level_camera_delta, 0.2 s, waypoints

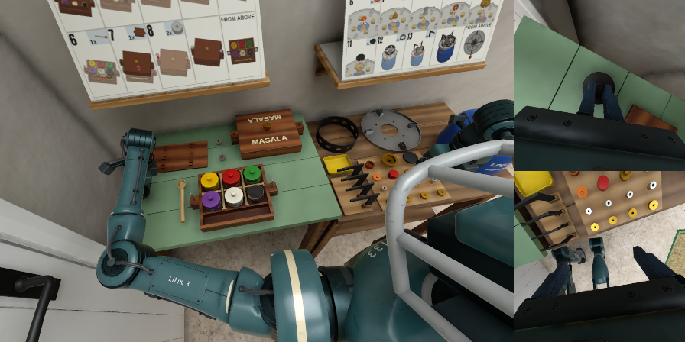R 446 532 314, 0 100 0, 100 0 6, 110. L -397 634 352, -39 90 -17, -41 -1 91, 14. Base. Camera 686, -3 84 54, 100 3 0

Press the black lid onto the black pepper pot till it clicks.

R500500500 L543493468499500500494 B500500500
